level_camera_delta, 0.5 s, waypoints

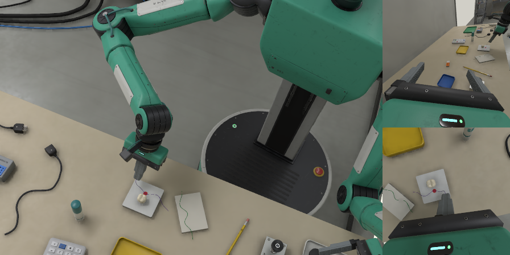R -41 1182 571, -17 95 -28, -89 -3 46, 0. L 405 1023 268, -95 29 -14, -3 35 94, 110. Camera 2040, 8 85 53, 100 -9 0

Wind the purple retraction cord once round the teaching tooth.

R468515448510500495500 L500500500500500500500
